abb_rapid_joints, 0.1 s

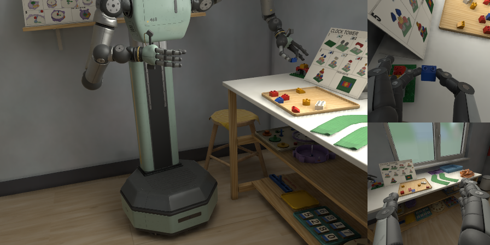R joints -3 21 12 129 -63 -1 136, 490 -95 1020, 54 84 -7, 84 -54 -2, 126, tips 0 -75 145, 23 74 147, 0 74 147, -23 74 147. L joints 144 64 96 94 75 5 -163, 243 689 874, 69 -4 -72, -8 -100 -2, 24, tips 0 22 144, 23 -77 145, 0 -20 146, -23 -78 145. Torso joints 702. Base. Camera 1791 -694 1253, -86 39 -34, 44 90 -7
T_ROB_R: MoveAbsJ [-3.5,21.1,12.2,129.5,-63.2,-1.4,136.2], vmax, fine, tool0;
T_ROB_R: g_MoveTo 126.1;
T_ROB_R: Set_thumb [0.0,-75.3,145.1];
T_ROB_R: Set_index [23.0,73.6,146.7];
T_ROB_R: Set_middle [0.0,73.6,146.7];
T_ROB_R: Set_ring [-23.0,73.6,146.7];
T_ROB_L: MoveAbsJ [144.3,64.3,95.9,94.2,75.4,5.5,-163.1], vmax, fine, tool0;
T_ROB_L: g_MoveTo 24.3;
T_ROB_L: Set_thumb [0.0,21.9,144.0];
T_ROB_L: Set_index [23.0,-77.3,145.4];
T_ROB_L: Set_middle [0.0,-20.1,146.1];
T_ROB_L: Set_ring [-23.0,-77.6,144.7];
Set_torso [701.5];
Set_base [0.0,0.0,0.0];

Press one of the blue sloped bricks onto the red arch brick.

T_ROB_L: MoveAbsJ [145.6,70.9,92.0,81.7,78.2,6.2,-156.7], vmax, fine, tool0;
T_ROB_L: g_MoveTo 9.8;
T_ROB_L: Set_thumb [0.0,-9.8,127.8];
T_ROB_L: Set_middle [0.0,26.5,115.7];
T_ROB_L: Set_ring [-23.0,-77.7,144.6];
